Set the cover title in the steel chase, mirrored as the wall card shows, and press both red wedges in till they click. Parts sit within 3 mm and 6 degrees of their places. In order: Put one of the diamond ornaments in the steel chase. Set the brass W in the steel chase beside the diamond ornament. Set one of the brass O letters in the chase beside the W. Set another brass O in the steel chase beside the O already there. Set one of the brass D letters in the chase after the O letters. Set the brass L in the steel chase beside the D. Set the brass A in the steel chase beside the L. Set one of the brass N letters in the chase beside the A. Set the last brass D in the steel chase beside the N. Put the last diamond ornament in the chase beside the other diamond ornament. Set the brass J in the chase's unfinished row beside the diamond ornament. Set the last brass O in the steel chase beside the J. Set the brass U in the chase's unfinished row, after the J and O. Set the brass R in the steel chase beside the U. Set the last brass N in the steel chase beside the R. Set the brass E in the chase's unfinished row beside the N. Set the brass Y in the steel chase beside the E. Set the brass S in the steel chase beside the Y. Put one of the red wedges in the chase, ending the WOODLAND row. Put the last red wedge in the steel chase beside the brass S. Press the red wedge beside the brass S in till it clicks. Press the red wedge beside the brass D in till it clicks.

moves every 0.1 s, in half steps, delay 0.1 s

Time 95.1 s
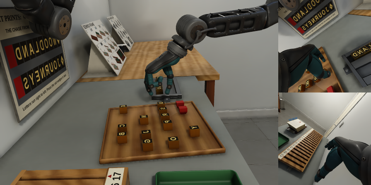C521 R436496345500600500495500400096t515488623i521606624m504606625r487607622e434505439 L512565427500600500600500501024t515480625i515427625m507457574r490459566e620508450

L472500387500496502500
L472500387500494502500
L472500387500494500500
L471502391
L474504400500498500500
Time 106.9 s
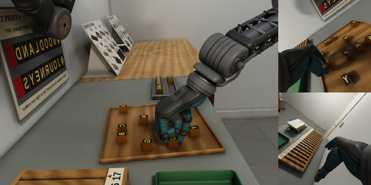C521 R436496345500600500495500400096t515488623i521606624m504606625r487607622e434505439 L516572371500600500600500505008t515469624i515436625m507456571r490459563e611501421

L502456535i504521493m500500497
L507470569m500500497r500500497
L511486597500502500500
L513500616500504498500m500500497r500499497
L513500616500504500500
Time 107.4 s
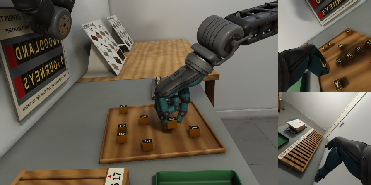C521 R436496345500600500495500400096t515488623i521606624m504606625r487607622e434505439 L518565387500600500600500505008t515469624i517436625m507456567r490459559e620501429

L513500614502504500500t503479492i502521492m500500497r500499498
L513500614
L511500613500504500500e530502566
L511500613t503479493m500499499r500499499
L513502616500504500500
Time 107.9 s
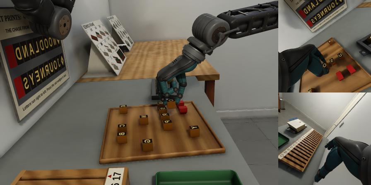C521 R436496345500600500495500400096t515488623i521606624m504606625r487607622e434504439 L521565415500600500600500501008t515469624i516436625m507456563r490458556e629502445

L513500614
L511500613500504498500
L511500615500504498500
L511500615502504500500
L513500614502504500500
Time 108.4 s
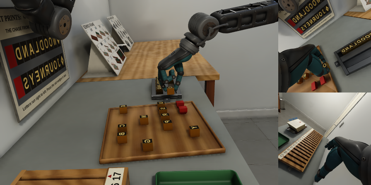C521 R436496345500600500495500400096t515488623i521606624m504606625r487607622e434504439 L524565444500600500600500499009t515469624i516436625m507455563r490457556e635499461

L513500614500504500500
L511498615
L513500616500502500500
L514500612500504500500
L511506595
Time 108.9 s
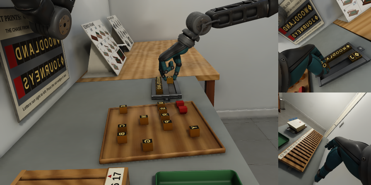C521 R436496345500600500495500400096t515488623i521606624m504606625r487607622e434504439 L527565472500600500600500497009t515469624i516436625m507455563r490457556e639494478

L508512574
L505520542
L502522517
hold
L498506498
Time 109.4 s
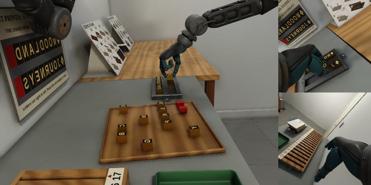C521 R436496345500600500495500400096t515488623i521606624m504606625r487607622e434504439 L529569485500600500600500495009t516469624i516436625m507455563r490457556e638492483

hold
L500500500
hold
L502500502
L503504505
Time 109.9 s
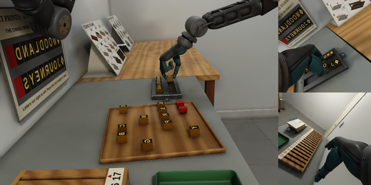C521 R436496345500600500495500400096t515488623i521606624m504606625r487607622e434504439 L529569485500600500600500495009t516469624i516436625m507455563r490457556e638492483

L505506507t504479493
L505510505
L502510502
L500510502500498500500
L499510504
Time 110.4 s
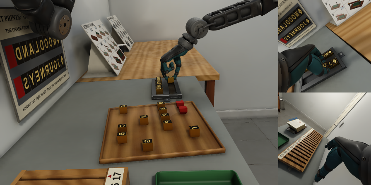C521 R436496345500600500495500400096t515488623i521606624m504606625r487607622e434504439 L529571486500600500600500495009t517469624i516436625m507455563r490457556e638492484

L501508506
L502508502
hold
hold
L502500502t501482494i502518494
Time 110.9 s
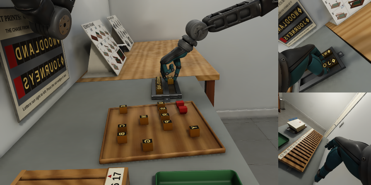C521 R436496345500600500495500400096t515488623i521606624m504606625r487607622e434504439 L529573487500600500600500496009t517469624i516436625m507455563r490457556e638492484

L502498502t501492498i501508498
Lt500501500i500499500
L500496500t501503500i501497500
L500488500t501505500i501496500
L498478498t500510500i500492500m500501504r500501504
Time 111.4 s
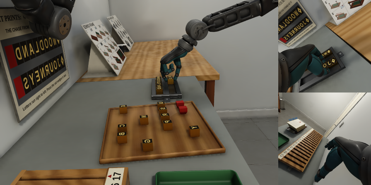C521 R436496345500600500495500400096t515488623i521606624m504606625r487607622e434504439 L529572487500600500600500496013t517472624i516433625m507455563r490457556e638492485

L498468491t499508500m500502507r500503506
L493464476i499496500m500502508r500503507
L484474443500498500500t499501500m499500506r500501506
L476490408500496500500m499499505r500500504
L468500386500494500500
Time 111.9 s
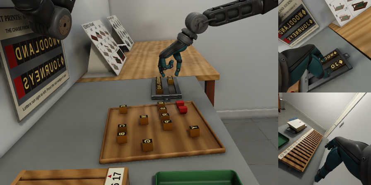C521 R436496345500600500495500400096t515488623i521606624m504606625r487607622e434504439 L527565477500600500600500497023t516480624i515427625m506457572r490460564e638494480

L470502380500494500500r500500502
L470502380500494500500r500500501
L470502380500494500500
L468502380500494500500
L469502384500494500500
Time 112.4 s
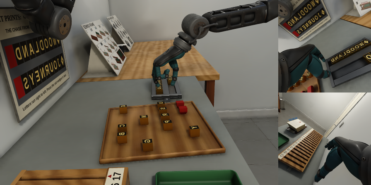C521 R436496345500600500495499400096t515488623i521606624m504606625r487607622e434504439 L519566447500600500600500502023t516480624i515427625m506457574r490460566e630503464

L473504393500494500500
L477506411
L484506435500498500500
L489506459
L496504483
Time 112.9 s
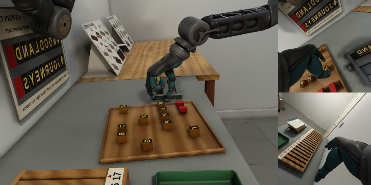C521 R436496345500600500495500400096t515488623i521606624m504606625r487607622e434504439 L514567427500600500600500505023t516480624i515427625m506457574r490460566e623506452

hold
L500500500
L500500500
hold
L500508500t500495500i500505500
L500522498
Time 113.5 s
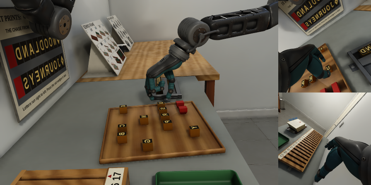C521 R436496345500600500495500400096t515488623i521606624m504606625r487607622e434504439 L514568426500600500600500505022t516479624i515427625m506457574r490460566e623506452

L500530498
L500528500t500496500i500505500
L500520500i500505500
Lt500496500i500505500
Lt499496500i500505500
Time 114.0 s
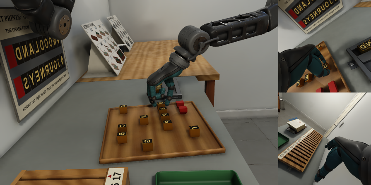C521 R436496345500600500495500400096t515488623i521606624m504606625r487607622e434504439 L514573426500600500600500505012t516473624i515435625m506457574r490460566e622507452

Lt499496500i500505500
Lt500496499i500505499
Lt502488496i502513495m500500498r500500498
Lt502479493i503520492m500500497r500500497
Lt502478492i503521492
